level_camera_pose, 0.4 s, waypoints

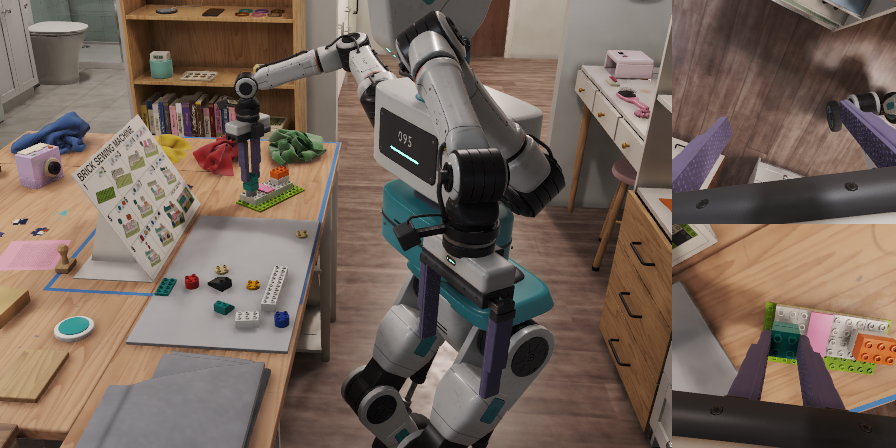R -236 775 1822, -1 100 0, 62 1 79, 30. L 163 575 747, 0 100 0, -45 0 89, 128. Base. Camera 861, 0 45 89, 100 -1 0
R441694706499600500562501579030 L541644437500600500455500589128 B500500500

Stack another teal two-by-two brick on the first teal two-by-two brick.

R441696706500600500562501579000
